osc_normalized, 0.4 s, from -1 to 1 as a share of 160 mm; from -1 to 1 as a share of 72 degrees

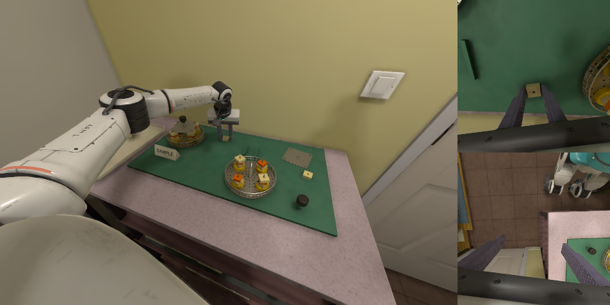R 400 -299 263, 0 0 -100, 0 100 0, 128. L 678 391 15, 32 15 -94, -43 90 -1, 36. Base. Head 32 39. Camera 143 45 432, 66 41 -63, 52 -85 0

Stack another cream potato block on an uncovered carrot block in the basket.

[0.000, 0.000, 0.000, 0.000, 0.000, 0.000, -1.00, -0.010, -0.007, 0.048, 0.000, 0.000, 0.000, 0.59, 0.000, 0.000, 0.000, 0.000, 0.000]
